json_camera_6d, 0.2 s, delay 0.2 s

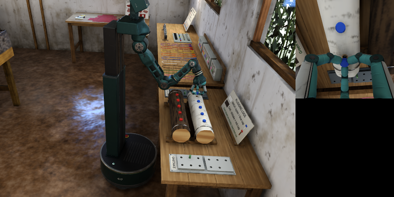R 372 -31 1863, -4 86 51, -79 -35 51, 17, tips 0 -17 135, 14 8 135, -15 9 135. Base. Camera 1063, 5 -86 -51
{"arm": {"position": [0.372, -0.031, 1.863], "rotation": [-0.614, 0.384, -0.690, -0.788, -0.345, 0.510], "gripper": 0.017, "thumb": [0.000, -0.017, 0.135], "index": [0.014, 0.008, 0.135], "middle": [-0.015, 0.009, 0.135]}, "base": [0.000, 0.000, 0.000]}

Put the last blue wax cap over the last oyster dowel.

{"arm": {"position": [0.371, -0.018, 1.872], "rotation": [-0.614, 0.384, -0.689, -0.788, -0.346, 0.509], "gripper": 0.002, "thumb": [0.000, -0.012, 0.132], "index": [0.006, 0.003, 0.130], "middle": [-0.005, 0.003, 0.130]}, "base": [0.000, 0.000, -0.001]}
